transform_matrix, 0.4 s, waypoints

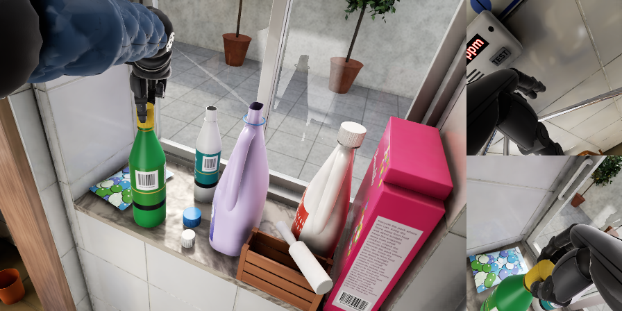R 457 -412 320, 1 9 -100, 86 50 5, 28, tips 17 25 123, 25 68 125, 6 69 124, -14 42 56. L 477 251 477, 0 0 -100, -100 0 0, 96, tips 17 13 122, 29 -106 123, 6 -107 125, -18 -107 121. Camera -23 -793 630, 78 28 -56, 40 -91 11
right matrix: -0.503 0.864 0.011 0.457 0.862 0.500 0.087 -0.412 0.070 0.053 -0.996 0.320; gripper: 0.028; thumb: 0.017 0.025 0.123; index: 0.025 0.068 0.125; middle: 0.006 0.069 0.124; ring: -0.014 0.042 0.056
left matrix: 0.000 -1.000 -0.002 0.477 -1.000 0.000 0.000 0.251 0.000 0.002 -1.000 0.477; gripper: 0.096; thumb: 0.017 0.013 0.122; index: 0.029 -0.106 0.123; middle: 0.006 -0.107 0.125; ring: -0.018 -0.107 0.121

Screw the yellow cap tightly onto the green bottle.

right matrix: -0.121 0.992 0.043 0.457 0.990 0.117 0.077 -0.411 0.072 0.052 -0.996 0.320; gripper: 0.013; thumb: 0.018 0.038 0.121; index: 0.025 0.061 0.123; middle: 0.006 0.063 0.123; ring: -0.013 0.042 0.056
left matrix: 0.000 -1.000 -0.001 0.478 -1.000 0.000 0.000 0.250 0.000 0.001 -1.000 0.477
